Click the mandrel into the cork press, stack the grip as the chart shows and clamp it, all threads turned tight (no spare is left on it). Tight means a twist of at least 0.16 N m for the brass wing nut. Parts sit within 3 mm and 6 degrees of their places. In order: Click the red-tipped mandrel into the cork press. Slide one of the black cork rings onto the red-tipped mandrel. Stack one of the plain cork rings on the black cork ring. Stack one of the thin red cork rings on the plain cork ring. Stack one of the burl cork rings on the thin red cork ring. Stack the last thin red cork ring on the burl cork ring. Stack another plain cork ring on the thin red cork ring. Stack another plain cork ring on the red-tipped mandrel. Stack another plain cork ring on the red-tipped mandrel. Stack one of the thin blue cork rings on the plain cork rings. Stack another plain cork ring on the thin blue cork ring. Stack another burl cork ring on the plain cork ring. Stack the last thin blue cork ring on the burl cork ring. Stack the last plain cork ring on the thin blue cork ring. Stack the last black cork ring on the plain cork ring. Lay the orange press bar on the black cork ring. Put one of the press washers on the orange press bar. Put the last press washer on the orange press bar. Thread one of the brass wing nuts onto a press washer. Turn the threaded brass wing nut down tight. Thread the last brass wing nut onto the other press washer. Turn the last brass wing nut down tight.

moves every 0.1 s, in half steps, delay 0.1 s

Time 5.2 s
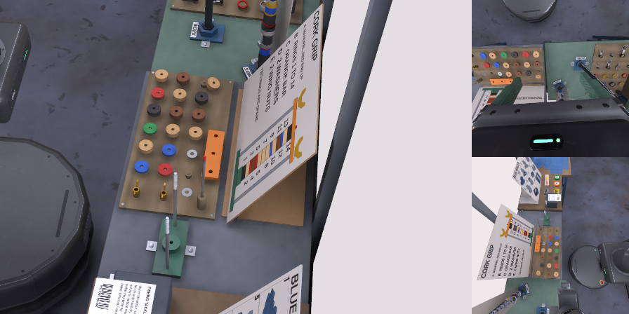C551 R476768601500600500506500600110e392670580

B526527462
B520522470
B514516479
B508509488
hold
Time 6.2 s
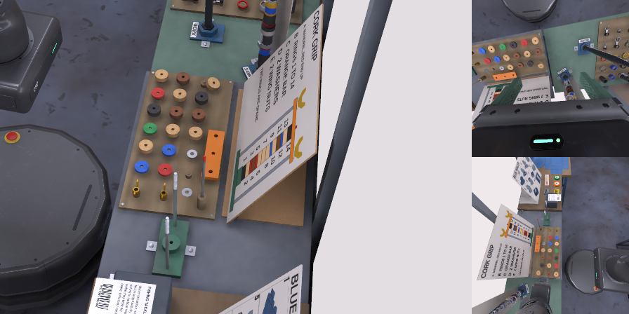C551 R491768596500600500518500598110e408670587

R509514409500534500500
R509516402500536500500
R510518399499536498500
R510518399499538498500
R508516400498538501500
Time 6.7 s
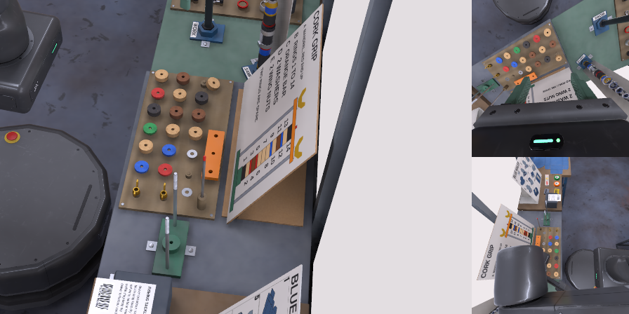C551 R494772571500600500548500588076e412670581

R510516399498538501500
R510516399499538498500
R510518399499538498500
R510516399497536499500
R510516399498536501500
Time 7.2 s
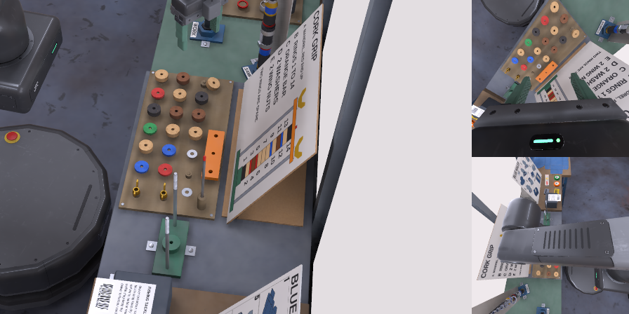C551 R497777544500600501576500565076e420673573

R510516399500538500500
R510518399499538498500
R508518400497538499500
R509516402497538499500
R509516402499538498500
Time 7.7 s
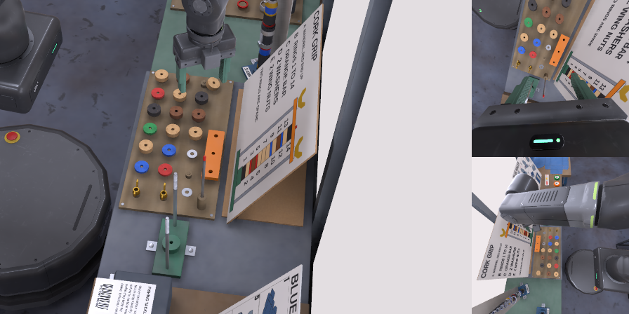C551 R500782517500600500594500535076e430679561

R509520402500538500500
R508532407500536500500
R510546418499536498500
R505556446499532498500
R503558473498526501500
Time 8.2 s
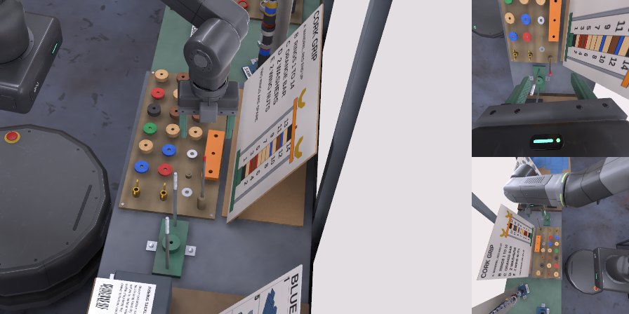C551 R503791492500600501600500501076e439689546

R499538491497516499500
hold
hold
hold
hold
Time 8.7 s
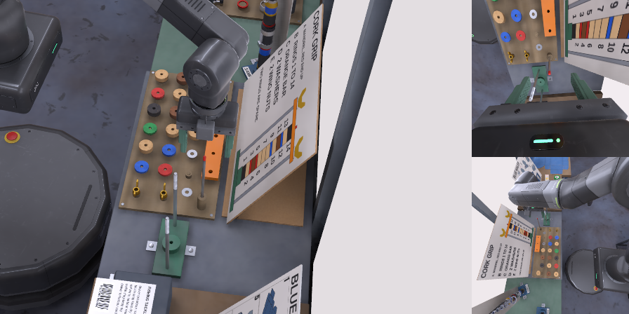C551 R503798490501600500600499491076e442692543

hold
R498498504
hold
R498496504
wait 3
R497522502501500502460
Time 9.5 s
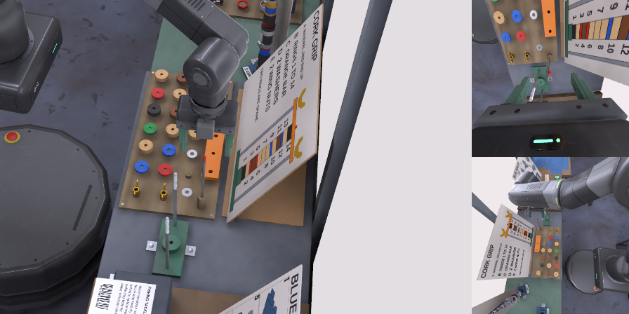C551 R503798490500600500600499491076e442692543

R497548502501500502460
R497566502500500500460
R498570501
R498560501500500500460
R498542501500500500474
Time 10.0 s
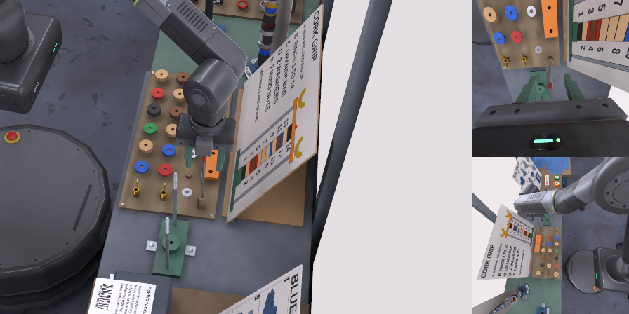C551 R503813490500600500600500491040e447697541

R498522501
R497512502
R499504503
hold
R499498503500500500476
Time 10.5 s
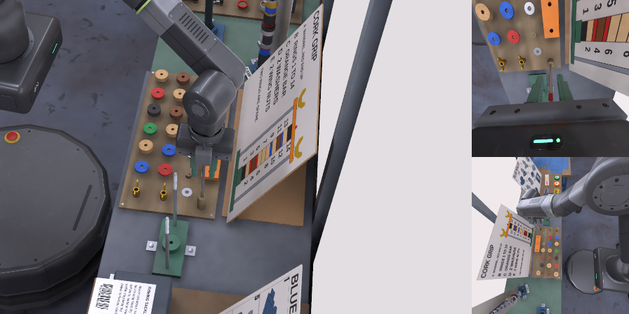C551 R503818490500600500600500491024e450700539

hold
R498498501
hold
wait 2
R498486501
R498470501
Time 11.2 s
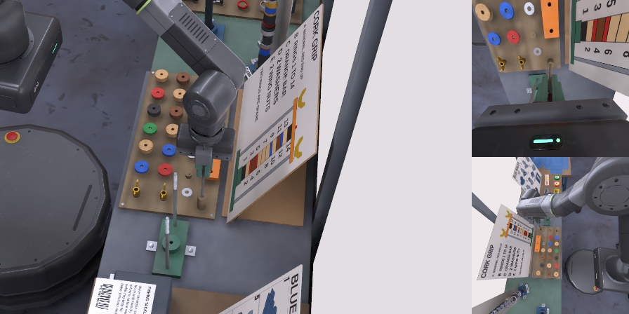C551 R503818490500600500600500491005e450700539

R498446501
R499432498
R497436476
R495456447
R484482426
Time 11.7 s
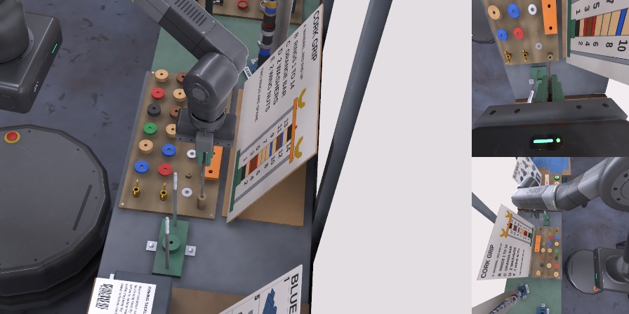C551 R502804487500600500600500491005e445696540

R466500415
R445510419499500498500
R433514433
R444530456
R464540475
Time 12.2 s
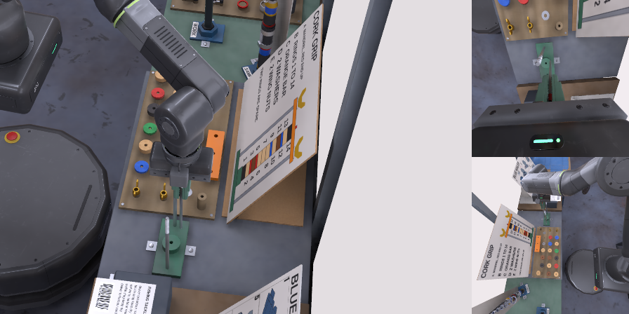C551 R491805466501600500600499491005e441699529

R485530490
R495510499
hold
hold
R499502503
R499510503
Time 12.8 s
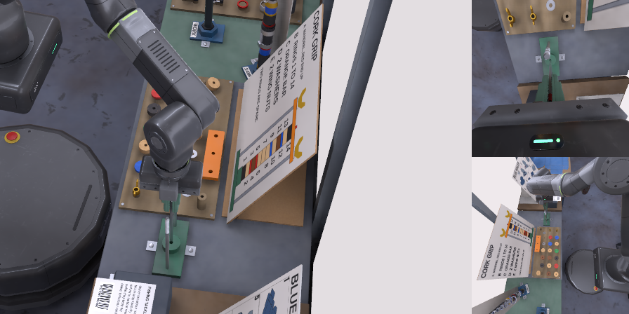C551 R488811464500600500600500491005e441701526

R498514504
R498516504
R498516501
R498518501
R498518501
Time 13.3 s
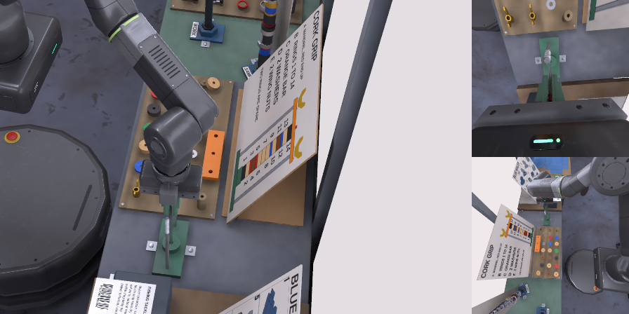C551 R488815464500600500600500491005e442703525

R499516503
R499516503
R499518503
R498518501
hold
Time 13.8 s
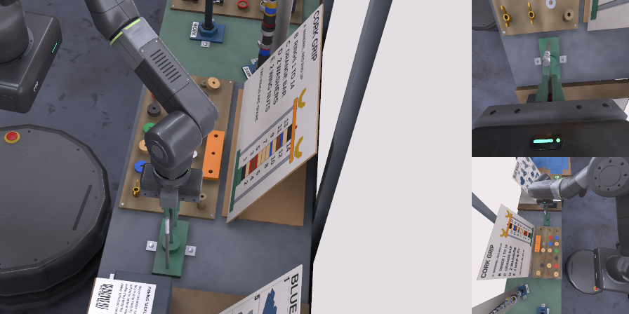C551 R488817464500600500600500491005e443704524

R498510501
R498502501
R498496501
R498490501
hold
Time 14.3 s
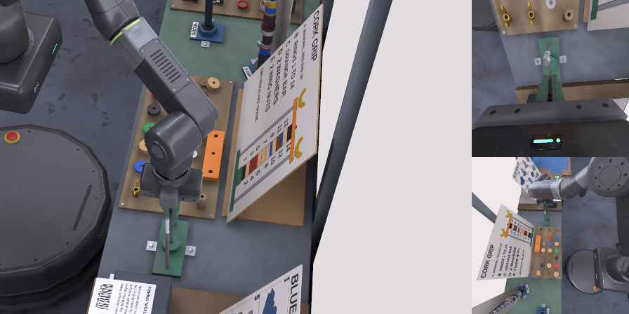C551 R488817464500600500600500491005e443704524

hold
R498492501
R498494501500500500537
R498496501
hold
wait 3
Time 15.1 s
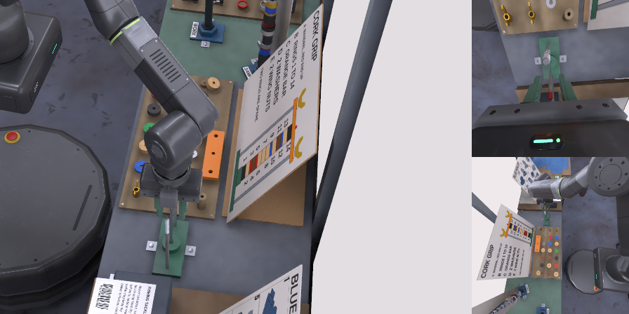C551 R488817464500600500600500491042e443703524

hold
hold
R499482503
R499464505499502498500
R497438515502510492500
R495420526506520487500
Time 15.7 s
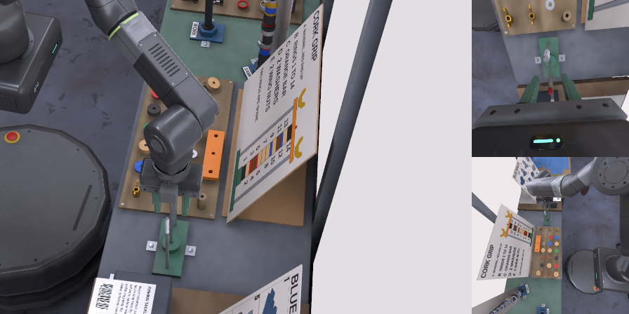C551 R488812464501600500599499490042e442702525

R494406536507526484500
R492410546509528483500
R490436569510530482500
R485472588510530482500
R484512595511528484500
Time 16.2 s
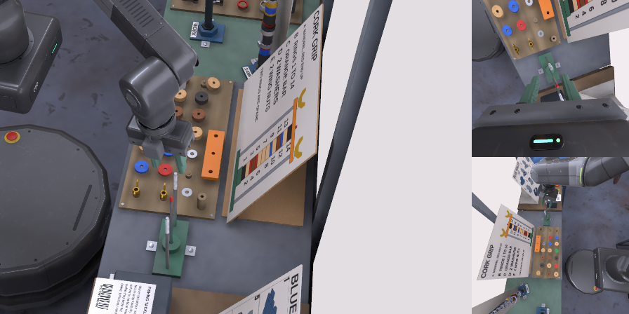C551 R486792478517598505592486465042e429687536

R486538594513528483500
R486552590516528484500
R486554590516528484500
R486554590516528484500
R483554589517528485500
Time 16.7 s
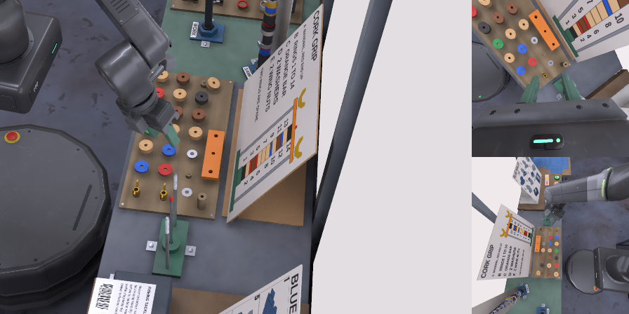C551 R482804502534593511577479440042e423680545

R483554589519526484500
R484554591519526484500
R485554588520526486500
R483554589521524485500
R483556589523524484500
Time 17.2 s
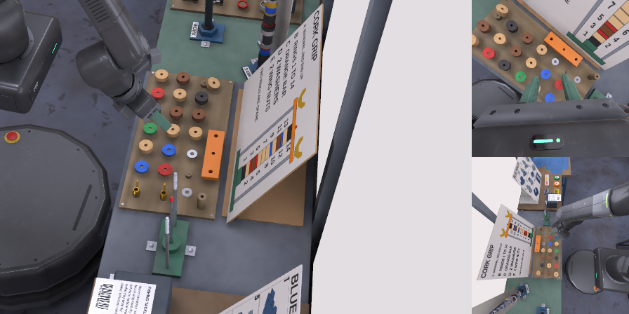C551 R478819526550585515556482419042e425681546

R485554588524524486500
R485554588524522486500
R485554585524520486500
R488548574522518487500
R491538559519516489500
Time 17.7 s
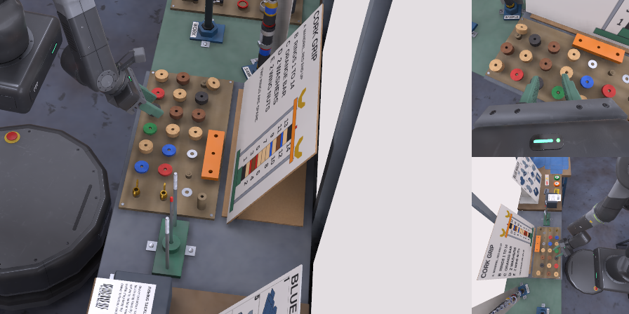C551 R474834549563575520536495407042e436693533

R494520536511508491500
hold
hold
R500498500502500499500
hold
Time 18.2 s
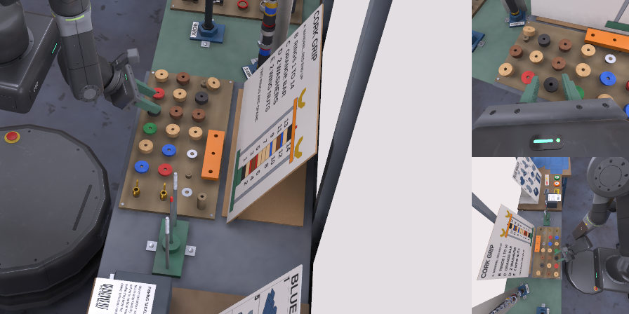C551 R473837555567571521530500405042e443704525

hold
R501514502
R502528503
R501530502499498498500
R500520500
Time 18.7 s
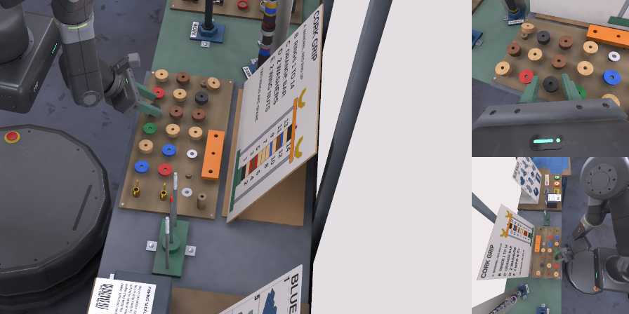C551 R474841555567571522530500405042e445707523

R498512501
R498506504
hold
hold
R498498501500500500485
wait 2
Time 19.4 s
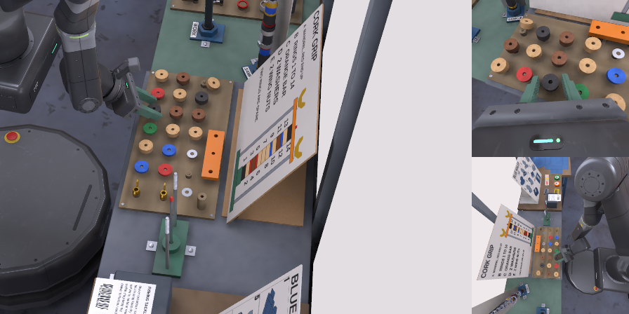C551 R474844555568570522531500405042e447712520

hold
hold
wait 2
R501500502500500500495
hold
hold
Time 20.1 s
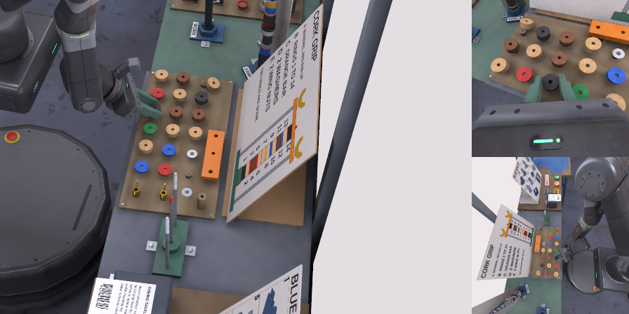C551 R474844555568570522531500405031e447712520

R498488501
R499472498
R500448481500502500500
R503432459500504500500
R505432430498504501500
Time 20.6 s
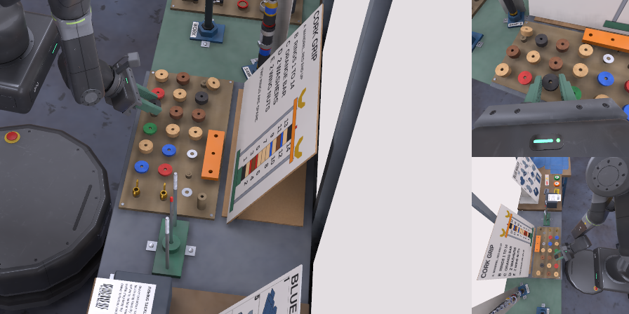C551 R474836552568570521530500405031e443704524

R507442410498504501500
R510450399500506500500
R510456394
R510458394498504501500
R511458393498506501500
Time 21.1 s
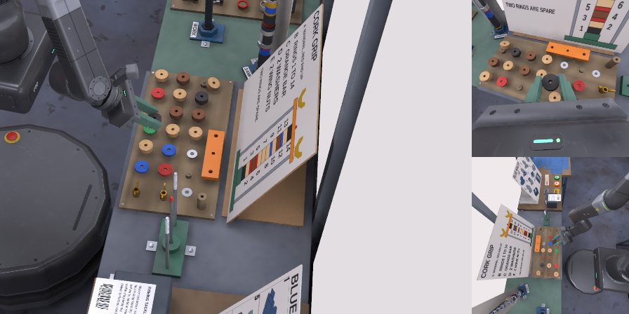C551 R476822527569570519527500404031e426688530

R511456396
R511456396500504500500
R511458396500506500500
R511458396
R511456396498504501500
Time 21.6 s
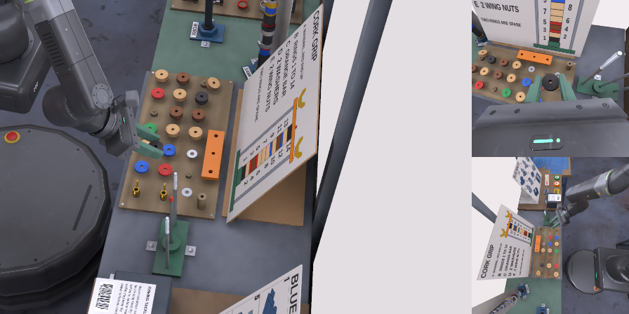C551 R479810498569571516522501403031e418685529

R513456397497506499500
R522458399499506498500
R530460406500504500500
R537466418500504500500
R537472436499504498500
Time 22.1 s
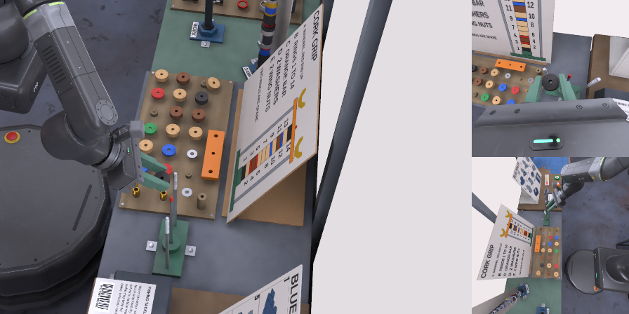C551 R485799471569571514519501402031e417688523

R524484465
R508494490
hold
hold
R498506504498502501500
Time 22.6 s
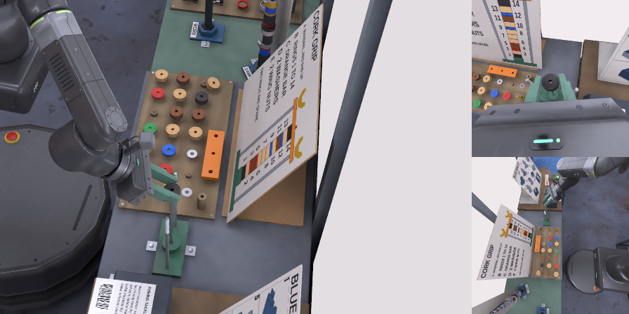C551 R490797464570570512517500402031e419691520

R498516504
R498520504
R498522501
R498534501
R499550503
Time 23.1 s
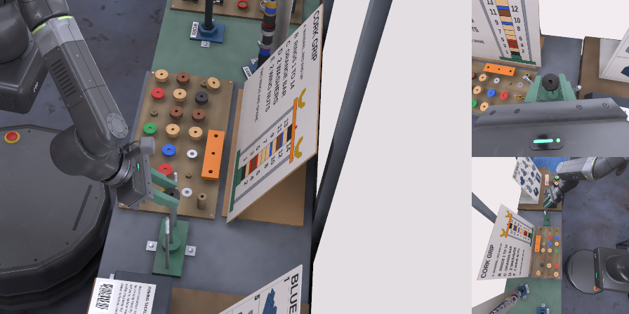C551 R489802465570571511517500401031e420693518

R499568503
R499584503
R499592503
R499594503
R499590503
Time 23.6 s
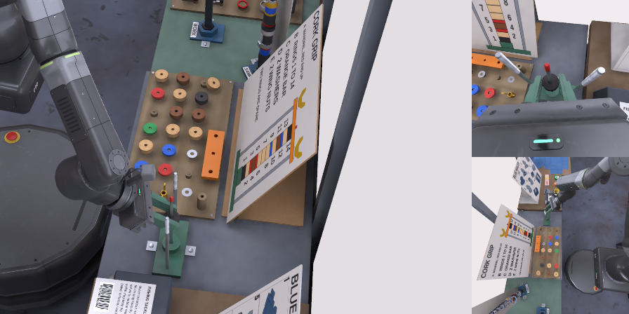C551 R489823465570571511517500401031e425703509

R499584503
R498564501
R498544501500500500511
R499520503
hold
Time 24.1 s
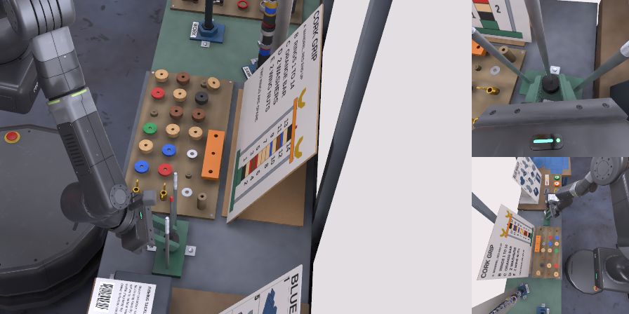C551 R489841465570571512517500401031e430717501

hold
hold
R498498501
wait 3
R481496500
R462494499
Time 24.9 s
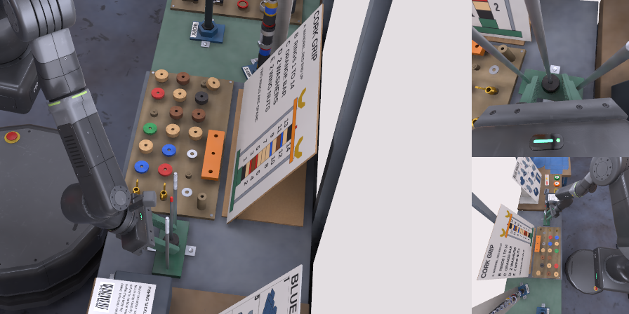C551 R489841465570571512517500401042e430717500

R442488508
R436486529
R448490558
R468494584
R484494598
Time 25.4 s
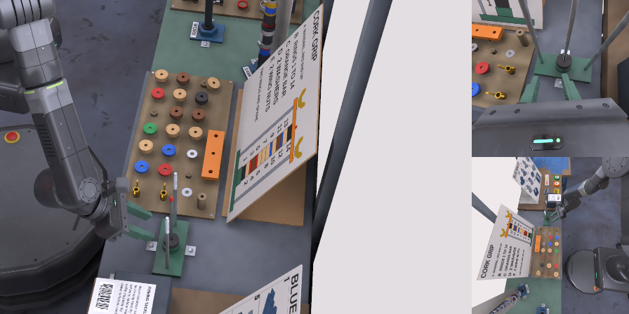C551 R476839473570571511516500401042e423711500

R490494601
R491496603
R490498601
R492496600
R492496600
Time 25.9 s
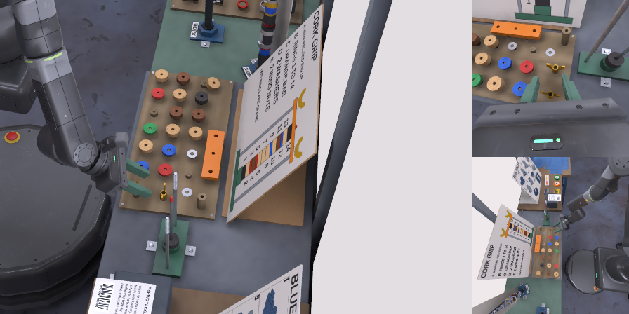C551 R473838499570571511516499401042e424704508

R493496602
R492496597
R493496586
R494498569
R497498541
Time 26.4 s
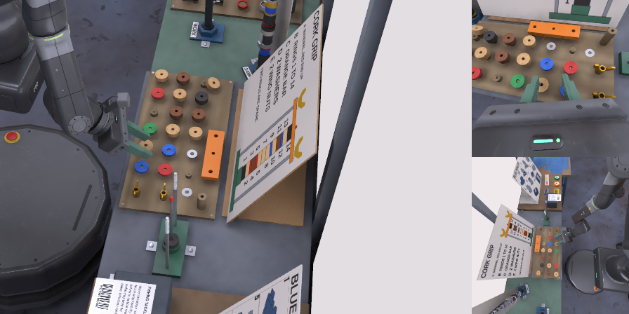C551 R472838524570571511516499401042e429701514

hold
hold
hold
hold
R499514503
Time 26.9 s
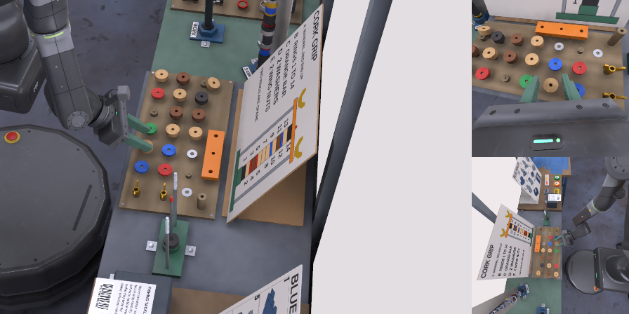C551 R471838527570571512517500401042e430702515

R499526503499498498500
R498526501
R498518501
R499512503
R499506503
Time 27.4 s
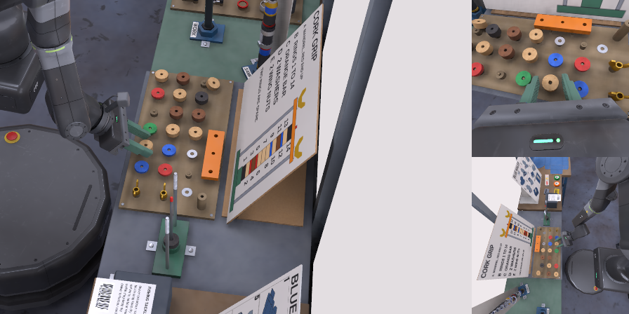C551 R471843527570570512518499402042e432707510

R498502501
hold
R498498501500500500485
hold
hold
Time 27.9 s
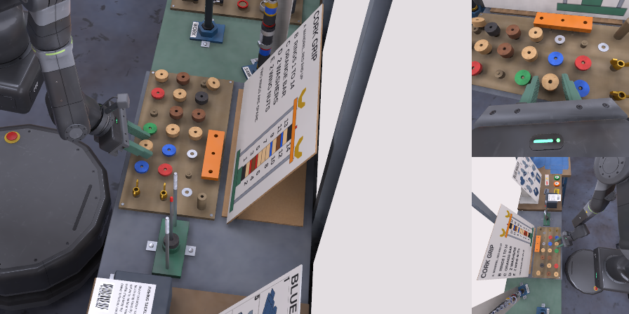C551 R471844527570570512518500402041e432709509

hold
hold
R501500502500500500496
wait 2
R499488503
R500472500
